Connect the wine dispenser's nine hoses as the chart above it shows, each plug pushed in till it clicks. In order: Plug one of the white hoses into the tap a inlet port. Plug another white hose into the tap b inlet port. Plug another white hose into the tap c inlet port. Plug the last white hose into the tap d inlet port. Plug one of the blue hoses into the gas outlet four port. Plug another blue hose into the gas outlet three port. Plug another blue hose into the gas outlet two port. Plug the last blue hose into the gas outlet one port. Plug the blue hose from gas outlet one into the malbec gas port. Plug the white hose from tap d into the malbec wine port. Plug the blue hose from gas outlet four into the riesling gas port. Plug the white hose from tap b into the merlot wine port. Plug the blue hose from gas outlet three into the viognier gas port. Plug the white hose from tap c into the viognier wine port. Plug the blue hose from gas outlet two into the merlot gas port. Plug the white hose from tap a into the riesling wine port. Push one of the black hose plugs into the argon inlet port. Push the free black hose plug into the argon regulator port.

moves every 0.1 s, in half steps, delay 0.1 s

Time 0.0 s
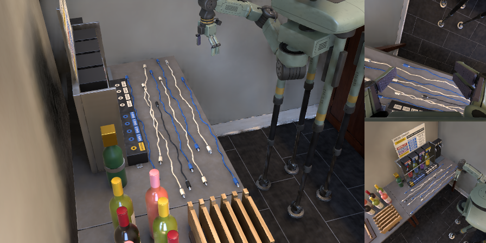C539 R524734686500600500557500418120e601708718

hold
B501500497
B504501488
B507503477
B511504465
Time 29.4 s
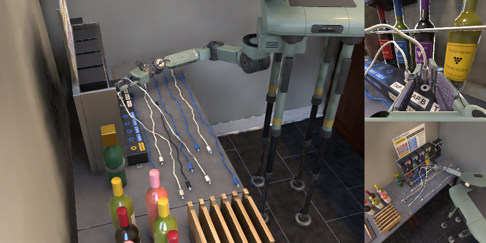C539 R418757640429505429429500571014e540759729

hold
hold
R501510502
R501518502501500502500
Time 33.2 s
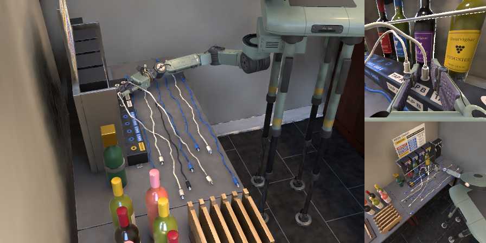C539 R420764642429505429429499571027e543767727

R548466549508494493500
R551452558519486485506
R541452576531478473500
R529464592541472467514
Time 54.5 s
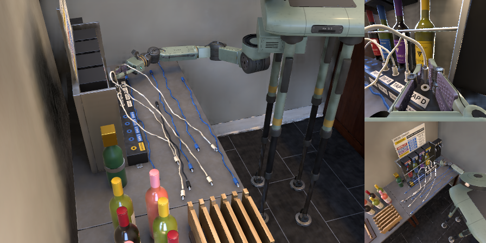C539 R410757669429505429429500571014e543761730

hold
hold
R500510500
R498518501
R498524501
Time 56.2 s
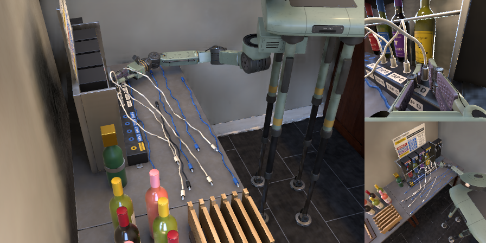C539 R411765670429504430430499571014e543767727

R497494499500500500500
R498494501500500500500
hold
hold
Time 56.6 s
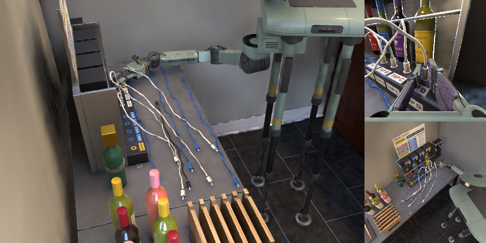C539 R411765670429505429429499571014e543766728

R500500500
hold
hold
hold
R500500500500500500513
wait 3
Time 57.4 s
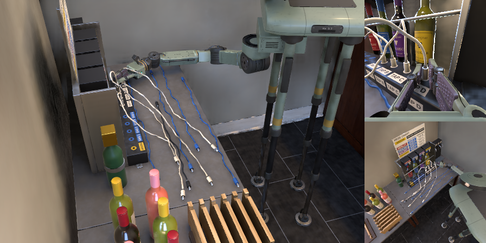C539 R411764670429505429429499571017e543766728

R500500500
hold
R505498504
R517494518
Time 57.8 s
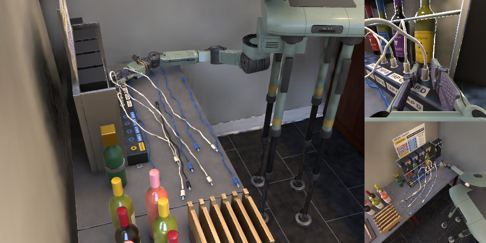C539 R411764670429505429429499571027e543766728

R530484533
R543468543
R545446543
R532424532
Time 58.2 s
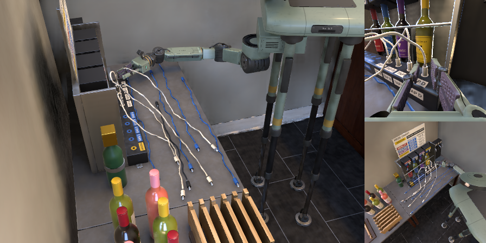C539 R418759677429505430430499571027e549764731

R518410520
R513406515
R514404517
R514402520
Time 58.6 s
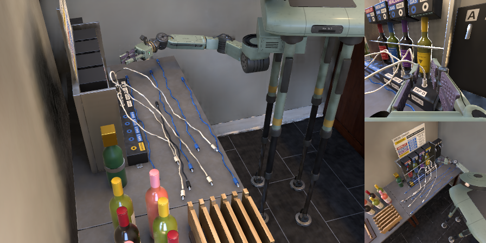C539 R423738682429505430429499571027e554750737

R512406521e507440512
R513410523e510444510
R512424521e508454507
R509442516e502468503
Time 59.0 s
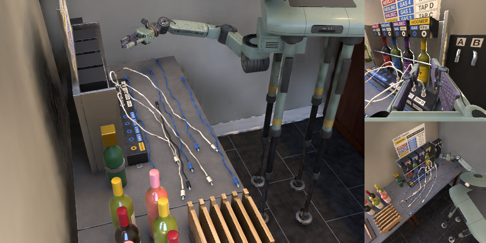C539 R425721686429505430429499571027e556740739

R506462510e501478502
R503484505
hold
R498502501
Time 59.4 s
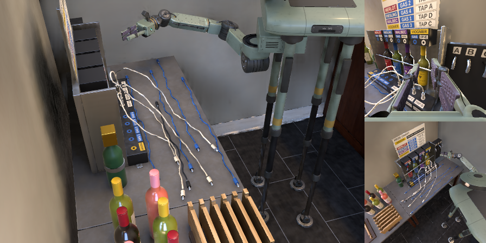C539 R426714688429505429429499571027e556735740

hold
R500500500
B498503500
B495507500
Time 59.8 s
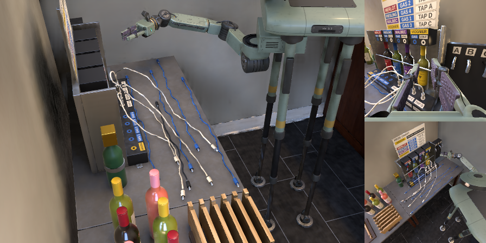C539 R426714688429505429429499571027e556735739

B493511500
B490515500
B488519500
B485523500
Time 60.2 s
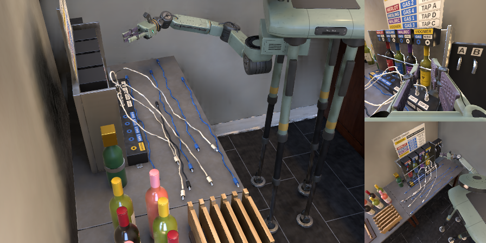C539 R429714683429505429429499571027e558735735

B483526500
B481529500
B480532500
B478535500
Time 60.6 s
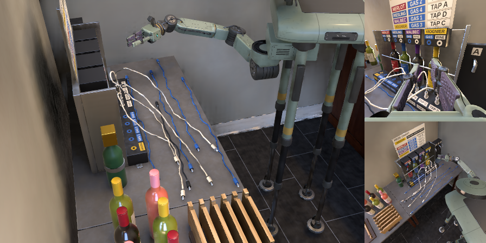C539 R436714668429505429429499571027e566735720

B476538500
B474540500
B473542500
B472543500
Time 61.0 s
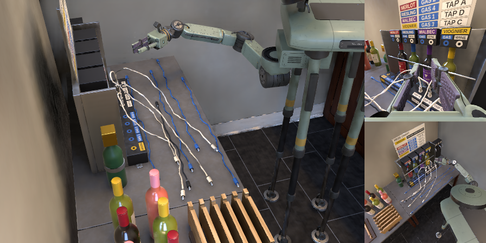C539 R444714653429505429429499571027e573735706

B472544500
B471545500
B471546500
B471545500
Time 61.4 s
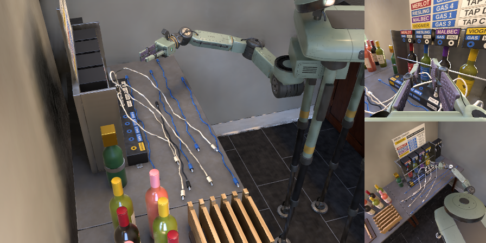C539 R455714630429505429429499571027e585735681

B471545500
B472543500
B472543500
B474541500
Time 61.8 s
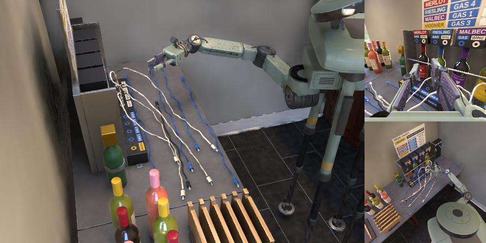C539 R465714610429505429429499571027e595735661

B475540500
B476538499
B478534500
B479531500
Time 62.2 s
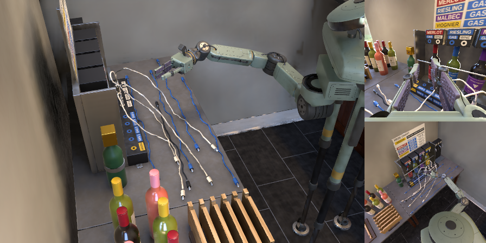C539 R474714593429505430429499571027e604735644

B481529500
B483526500
B486521500
B489518500
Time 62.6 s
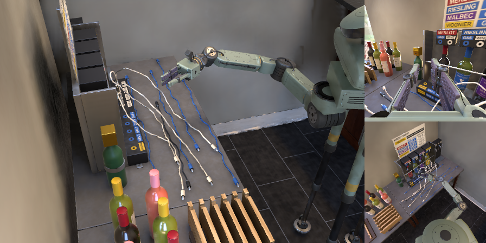C539 R479714582429505430429499571027e609735635

B492514500
B494510500
B496506500
hold
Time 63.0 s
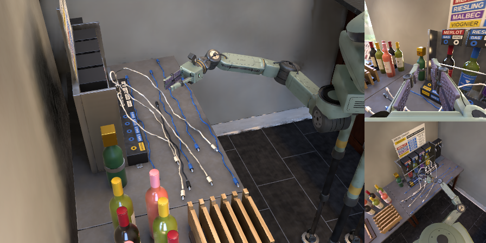C539 R482714576429505430429499571027e612735628

hold
hold
hold
hold
hold
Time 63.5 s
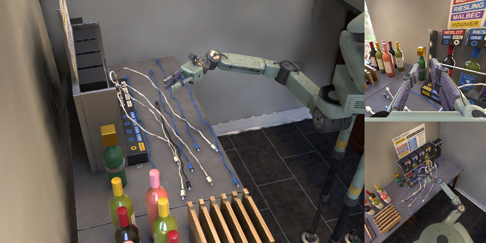C539 R482714576429505430429499571027e612735628

R497494499498502501500
R491484500496504505500e500492500
R485470502493506508500e497486499
R477458504491508512500e493480499
R470450508489512513500
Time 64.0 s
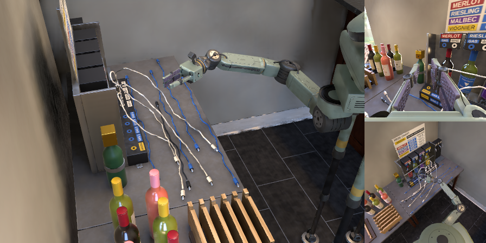C539 R480709577427499432432499573027e611733627

R462442515487520514500
R457438525486526515500
R451446535486530512500
R445454545486536508500
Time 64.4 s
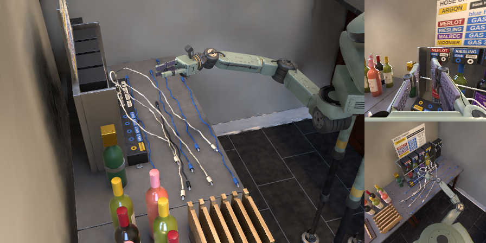C539 R471697580418486444444499583027e607732626

R444464555488542500500e501404493
R448482557492544493500e501400490
R443502574496552484500e497410486
R449526573500552475500e488436484
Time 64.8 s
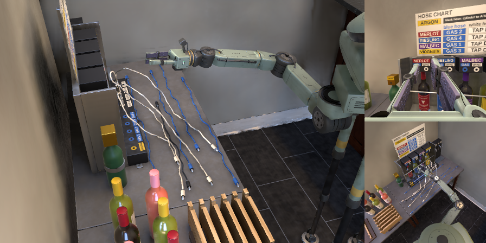C539 R462690589408481465464505593027e606720625

R464538562501544469500e487452485
R479546551502538467500e489460485
R489550541505532465500e488460484
R498556533506526462500e490460483
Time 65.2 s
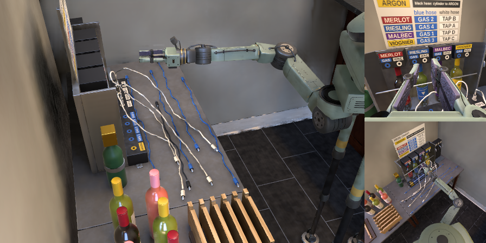C539 R454697602400501497497508600027e603709622

R506552522505520465500e491466484
R511544515504514470500e493472488
R509536508504510475500e494478490
R508526507503508480500
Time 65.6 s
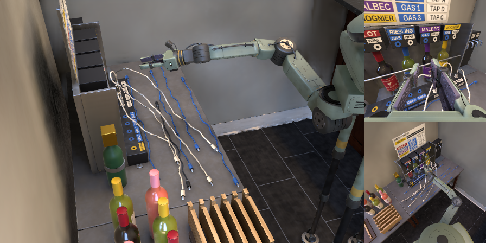C539 R454708608404525512514503599027e601702619

R506516503500504488500
hold
hold
R500500500
